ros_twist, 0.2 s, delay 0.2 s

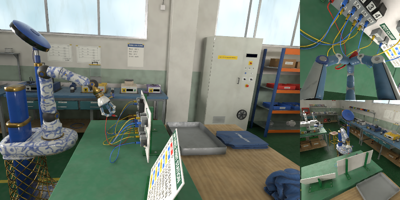R 523 -137 214, 52 -18 -83, 0 -98 21, 2, tips 0 -9 133, 7 4 130, -7 6 134. Base. Camera 616 -1395 647, 13 96 -24, 99 -13 4

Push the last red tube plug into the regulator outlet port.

twist: {linear: {x: 0.205, y: 0.097, z: 0.075}, angular: {x: -0.19, y: -0.24, z: 0.55}}
gripper: {position: 0.000}
thumb: {thumb_x: 0.000, thumb_y: 0.000, thumb_z: 0.000}
index: {index_x: 0.000, index_y: 0.000, index_z: 0.000}
middle: {middle_x: 0.000, middle_y: 0.000, middle_z: 0.000}
cmd_vel: {linear: {x: 0.000, y: 0.000}, angular: {z: 0.00}}
